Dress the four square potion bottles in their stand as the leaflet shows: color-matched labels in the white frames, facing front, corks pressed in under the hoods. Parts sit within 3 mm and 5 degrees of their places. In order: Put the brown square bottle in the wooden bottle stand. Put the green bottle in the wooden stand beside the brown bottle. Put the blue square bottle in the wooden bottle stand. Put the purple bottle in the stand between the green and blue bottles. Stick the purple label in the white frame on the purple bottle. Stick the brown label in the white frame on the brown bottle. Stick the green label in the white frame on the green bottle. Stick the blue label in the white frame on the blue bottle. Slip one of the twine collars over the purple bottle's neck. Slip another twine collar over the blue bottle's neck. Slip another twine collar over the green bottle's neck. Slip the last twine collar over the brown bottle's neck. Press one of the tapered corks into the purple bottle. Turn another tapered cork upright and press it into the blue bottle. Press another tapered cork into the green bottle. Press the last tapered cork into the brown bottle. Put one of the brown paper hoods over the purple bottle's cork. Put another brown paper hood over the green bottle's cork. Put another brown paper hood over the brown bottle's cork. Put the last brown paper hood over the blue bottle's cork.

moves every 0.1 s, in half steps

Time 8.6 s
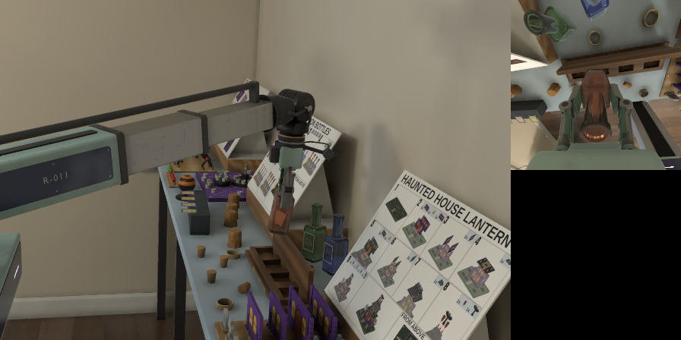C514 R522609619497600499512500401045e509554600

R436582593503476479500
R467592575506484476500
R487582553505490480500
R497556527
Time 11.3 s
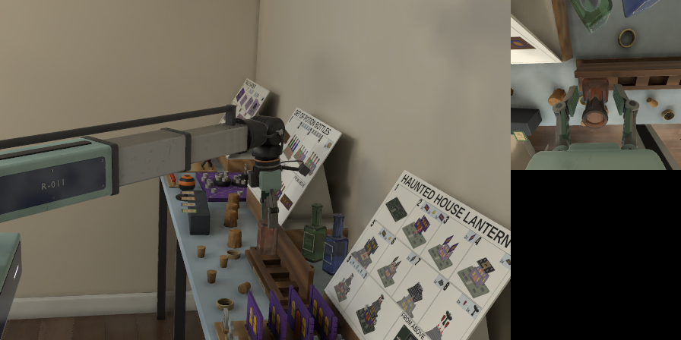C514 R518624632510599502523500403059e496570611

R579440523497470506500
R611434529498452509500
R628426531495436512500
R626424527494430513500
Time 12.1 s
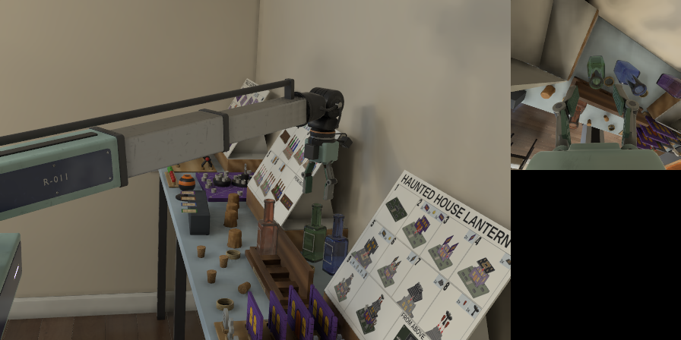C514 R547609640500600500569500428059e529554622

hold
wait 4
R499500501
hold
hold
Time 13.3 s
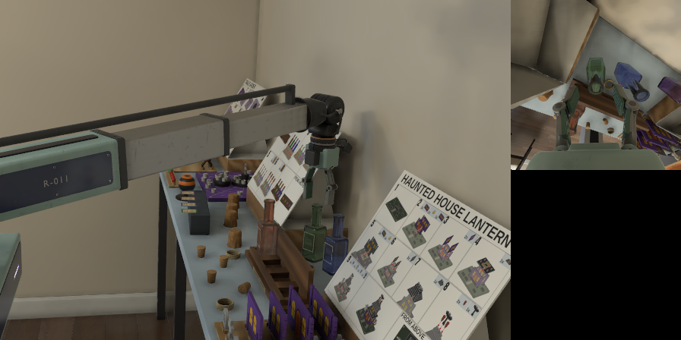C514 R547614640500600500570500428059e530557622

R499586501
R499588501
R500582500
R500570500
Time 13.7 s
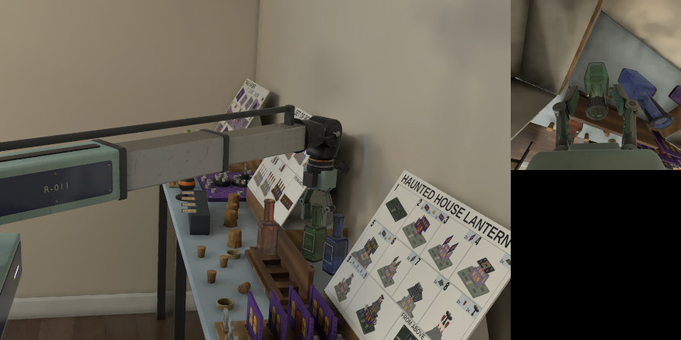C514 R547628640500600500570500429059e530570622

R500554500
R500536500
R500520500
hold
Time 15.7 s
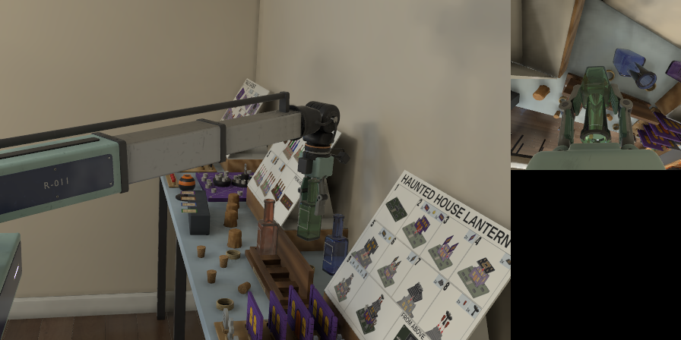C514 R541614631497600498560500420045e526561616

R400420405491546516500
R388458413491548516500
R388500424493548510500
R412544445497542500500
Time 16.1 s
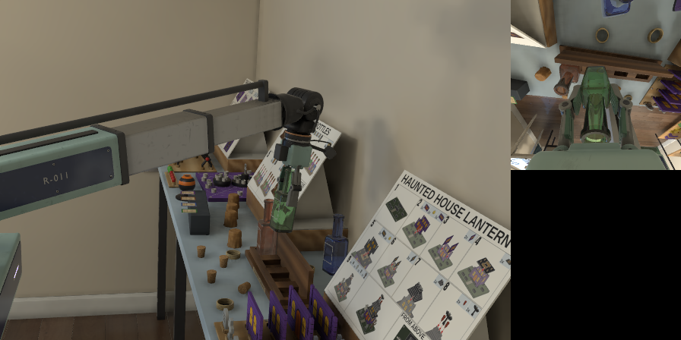C514 R524608616489599496536500407045e514553603

R450584463504536487500
R483598480506526478500
R502590491506516481500
R507560498504508487500
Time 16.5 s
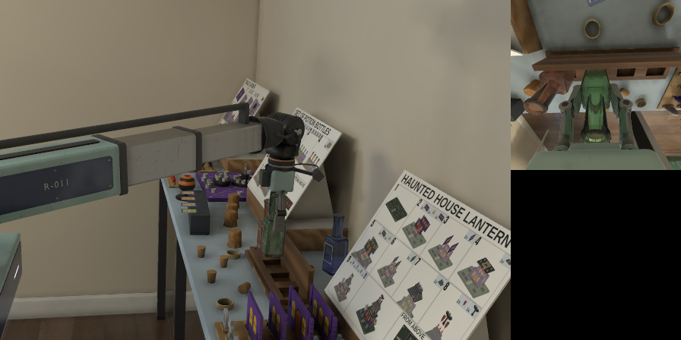C514 R520623613498600500522500403045e504565596

hold
hold
R500502500
hold
hold
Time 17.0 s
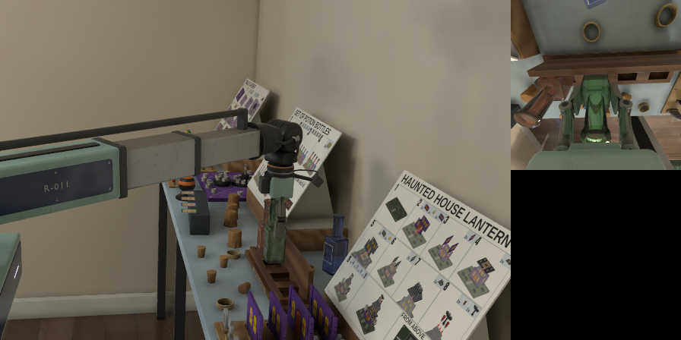C514 R521625613500600500521500402045e503569595

R500504500
R500510500500498500500
R503522500
R503528500
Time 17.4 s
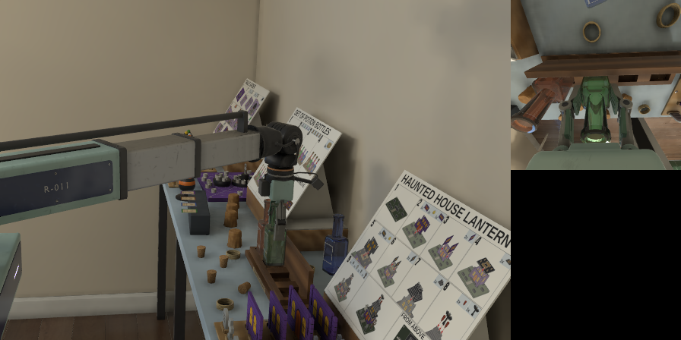C514 R521627613500600500522500403045e503570595

R501528499
R500520500
hold
hold
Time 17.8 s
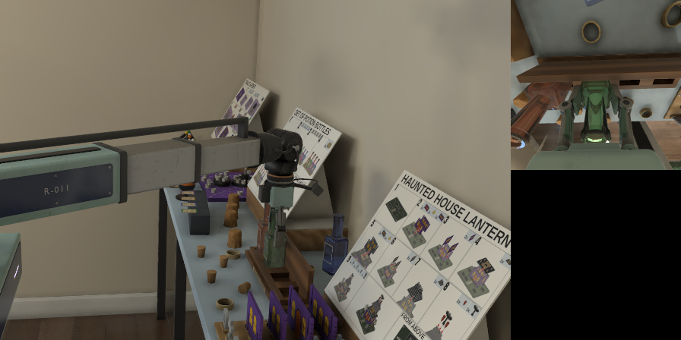C514 R521630613500600500522500403045e503574595

R500502500
hold
hold
R500502500500500500513
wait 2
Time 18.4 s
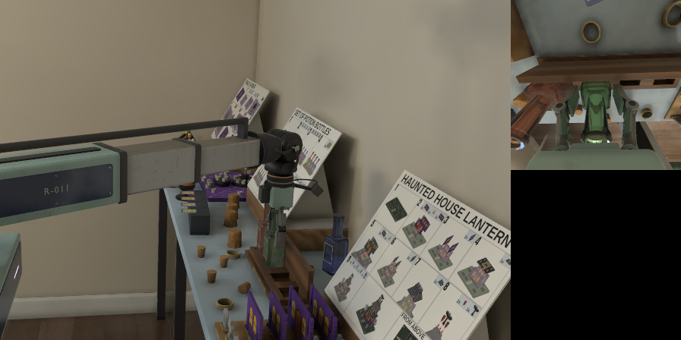C514 R521631613500600500522500403059e503574595

hold
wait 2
R500486500
R501468501
R509452502
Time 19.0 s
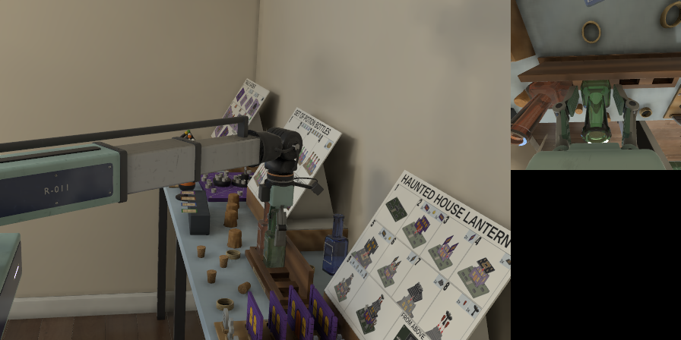C514 R521629613500600500522500403059e503572595

R524444506500498500500
R557444514500492500500
R590446522501486499500
R619442526501478499500
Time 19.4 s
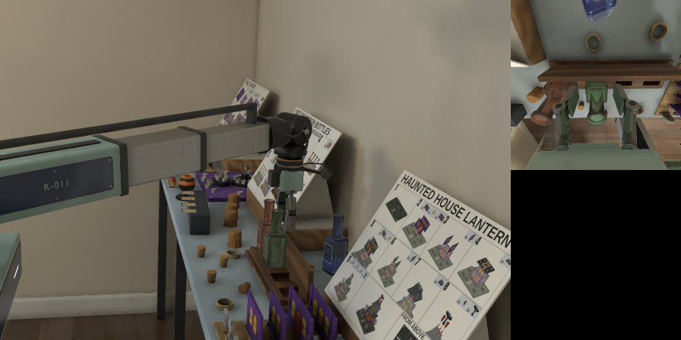C514 R528620615500600500526500403059e510564597

R630438526500472500500
R632438524500468500500
R624444523500468500500
R600466517500474500500
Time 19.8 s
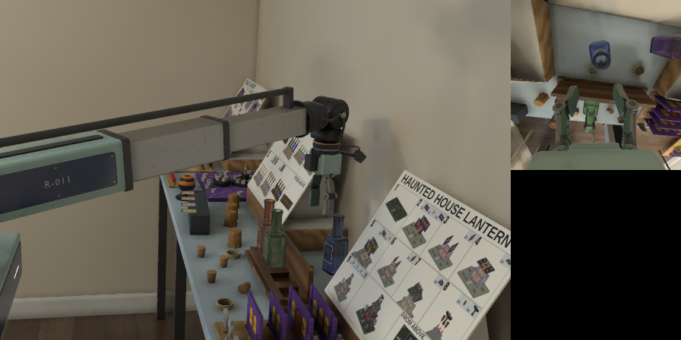C514 R549610619500600501541500409059e531555602

R570490512499482501500
R539504505
R516504503499496499500
R504502501
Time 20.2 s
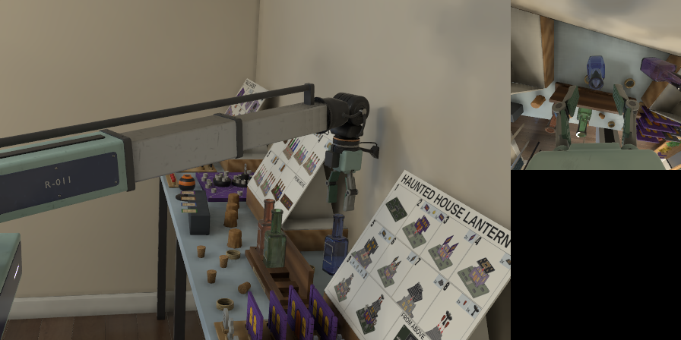C514 R559609620499600500548500413059e540554605

hold
hold
R500512500
R500526500
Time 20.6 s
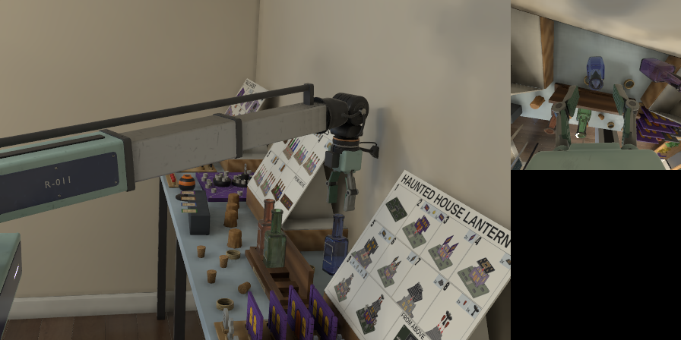C514 R559609621500600500549500413059e539554605

R500552500
R500574500
R500586500
R500586500
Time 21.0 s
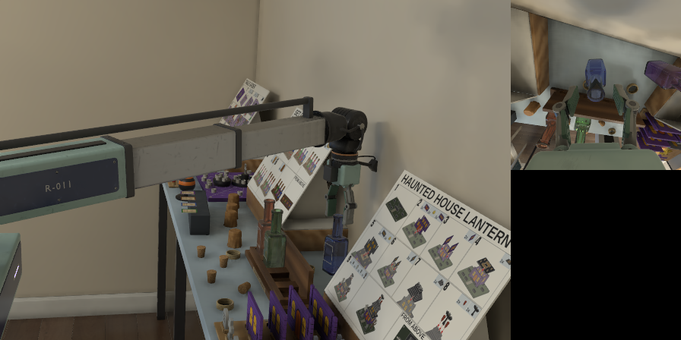C514 R559619621500600500549500413059e539563605

R500580500
R500570500
R500556500
R500538500
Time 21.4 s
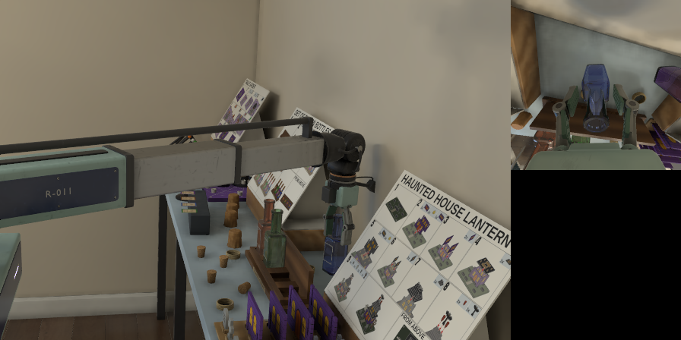C514 R559631621500600500549500413059e539574605

R500520500
R500508500
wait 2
R500500500500498500472
hold
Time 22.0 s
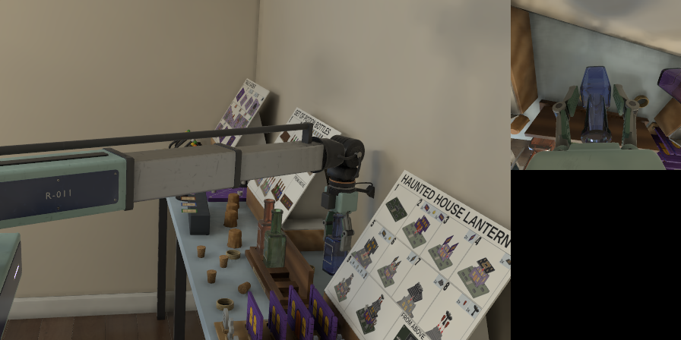C514 R559634621500600500549500413059e539577605

hold
hold
hold
hold
R500492500
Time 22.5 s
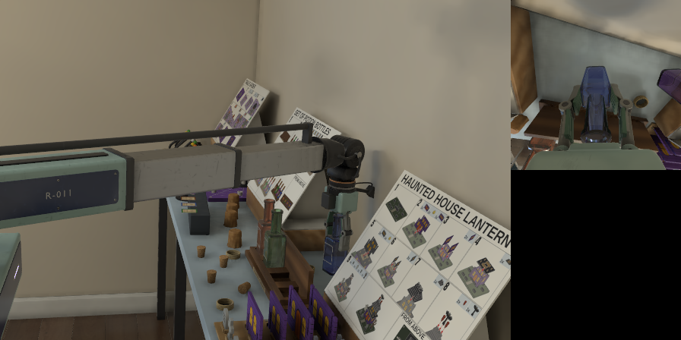C514 R559634621500600500549500413045e539577605

R499476499
R489450488500504503500
R473422467499508504500
R452406443498512509500
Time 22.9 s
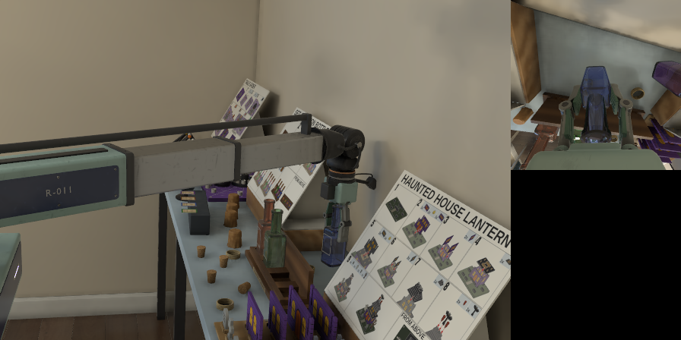C514 R557626618499600499547500412045e539571603

R435400423495516512500
R421408408494518513500
R414418398492520515500
R406438392492520515500
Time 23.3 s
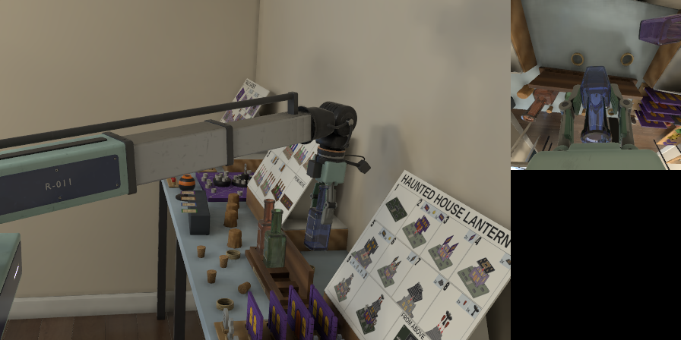C514 R544611603492600497538500407045e530558591

R403458386494520513500
R409488386498520509500
R423518388499518501500
R448552399502516491500
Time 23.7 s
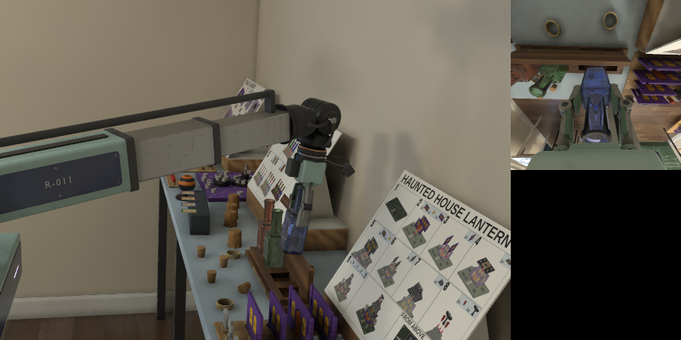C514 R530609584487599497527500404045e518555574

R478584416505514480500
R499590438506510476500
R508580461505506480500
R508552483
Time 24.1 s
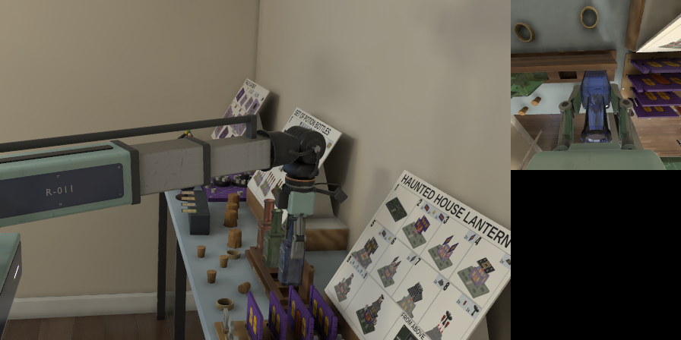C514 R529623574499600500522500402045e509566561

hold
R501508499
hold
hold
R501506499
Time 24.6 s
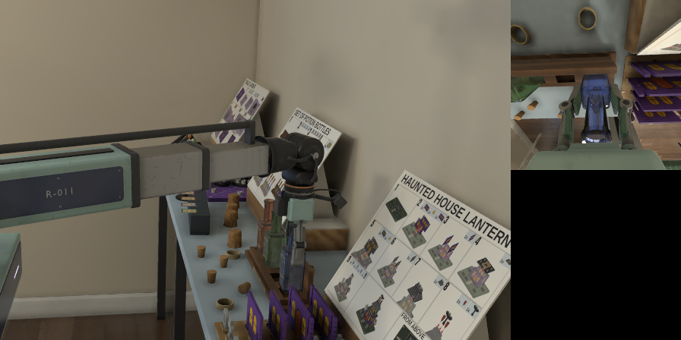C514 R529625574500600500522500402045e508569560

R504512498
R504522498
R503526500
R500526500
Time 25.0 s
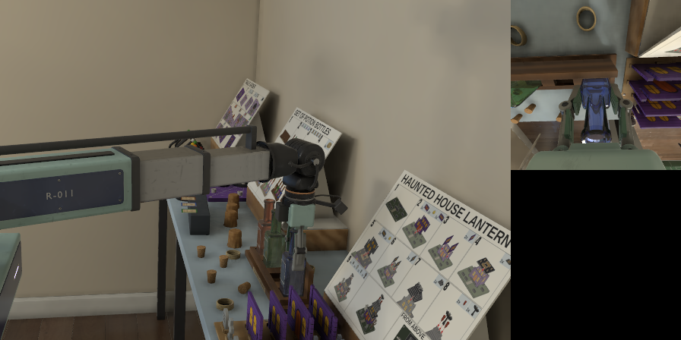C514 R530629573500600500522500402045e509572560

R500520500
hold
hold
hold
R500504500500500500513
